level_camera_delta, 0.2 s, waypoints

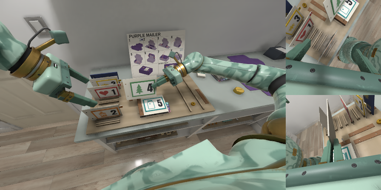R 54 335 333, -87 43 -25, -13 28 95, 5. L -183 238 210, 40 88 24, 51 0 -86, 110. Base. Head -21 51. Camera 505, 0 78 63, 100 0 0

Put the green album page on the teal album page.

R516511498463502491495 L500500500 B500500500 E502500
